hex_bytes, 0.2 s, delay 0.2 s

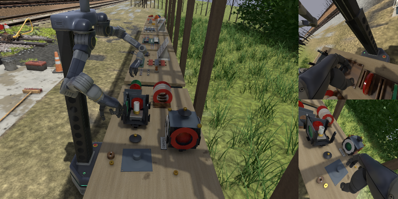R -165 539 785, 0 100 0, 88 0 47, 58, tips 15 10 124, 24 83 125, 6 83 125, -10 40 66, -21 39 59. L -107 640 1595, 4 100 -1, 60 -2 80, 27, tips 15 -26 125, 23 -68 125, 6 -68 125, -10 -41 66, -22 -39 59. Base. Camera 841, 2 48 87, 100 -5 0

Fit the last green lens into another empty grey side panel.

8048017FE80080080067780080080080080080080080080080080080080080080088994487181780863AB70800800800800800800800800800800800800800800800800800800
